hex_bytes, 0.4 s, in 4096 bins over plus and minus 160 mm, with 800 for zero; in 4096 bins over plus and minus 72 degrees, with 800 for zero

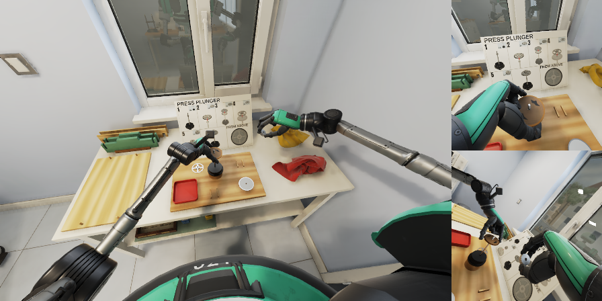R 152 395 456, -53 82 23, -75 -57 32, 17, tips 15 30 123, 24 62 125, 6 62 125, -11 43 56, -22 42 51. L -54 499 436, 52 83 18, 32 0 -95, 54, tips 15 0 124, 15 -94 127, 6 -43 74, -10 -40 66, -21 -39 60. Base. Head -9 47. Camera 1436, 0 74 67, 100 0 0

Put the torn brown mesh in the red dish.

800800800800800800F9780080080080080080080080080080080080080080080080080080080080080076E8017D37FE8008338018007F280980080080B7F8808805800800800800800
